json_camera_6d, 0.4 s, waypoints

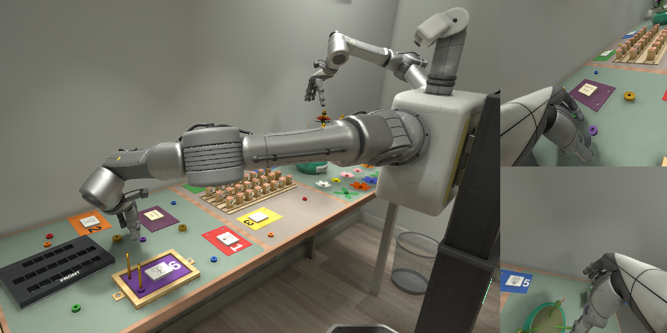R 278 -283 1461, -5 93 37, -31 -36 88, 104, tips 9 -10 133, 25 112 135, 7 113 135, -11 113 131. L -320 190 966, 19 89 41, 28 35 -89, 15, tips 16 -28 122, 18 -73 124, 7 -47 80, -11 -43 71. Base. Camera 569, 5 -93 -36
{"right": {"position": [0.278, -0.283, 1.461], "rotation": [-0.950, 0.069, -0.306, -0.309, -0.362, 0.879], "gripper": 0.104, "thumb": [0.009, -0.010, 0.133], "index": [0.025, 0.112, 0.135], "middle": [0.007, 0.113, 0.135], "ring": [-0.011, 0.113, 0.131]}, "left": {"position": [-0.320, 0.190, 0.966], "rotation": [0.941, -0.284, 0.186, 0.283, 0.355, -0.891], "gripper": 0.015, "thumb": [0.016, -0.028, 0.122], "index": [0.018, -0.073, 0.124], "middle": [0.007, -0.047, 0.080], "ring": [-0.011, -0.043, 0.071]}, "base": [0.000, 0.000, 0.000]}

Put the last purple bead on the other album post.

{"right": {"position": [0.278, -0.283, 1.461], "rotation": [-0.950, 0.068, -0.306, -0.309, -0.362, 0.879], "gripper": 0.104, "thumb": [0.009, -0.010, 0.133], "index": [0.025, 0.112, 0.135], "middle": [0.007, 0.113, 0.135], "ring": [-0.011, 0.113, 0.131]}, "left": {"position": [-0.308, 0.207, 0.975], "rotation": [0.941, -0.284, 0.186, 0.283, 0.356, -0.890], "gripper": 0.009, "thumb": [0.016, -0.032, 0.122], "index": [0.018, -0.070, 0.124], "middle": [0.007, -0.047, 0.080], "ring": [-0.012, -0.043, 0.071]}, "base": [0.000, 0.000, 0.000]}
